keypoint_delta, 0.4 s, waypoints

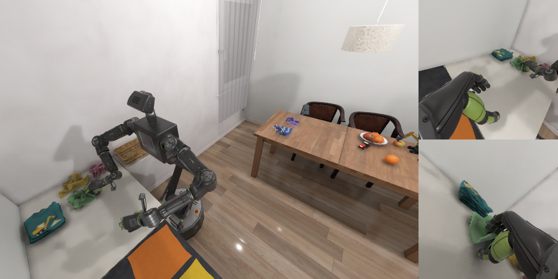R -906 979 714, -58 80 -14, -67 -57 -47, 51, tips 15 14 125, 21 80 125, 4 80 125, -12 81 121, -28 82 109. L -435 803 449, -32 71 63, 89 0 46, 62, tips 15 -9 125, 21 -86 125, 4 -86 125, -13 -86 121, -26 -84 111. Base. Camera 1774, -2 58 81, 100 4 0

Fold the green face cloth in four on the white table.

R488501494494495495508506504t501510499i500495500m500497500r500494500l500494500 L500500500504500503496500498t500500500i500500500m500500500r500500500l499496498 B500500500
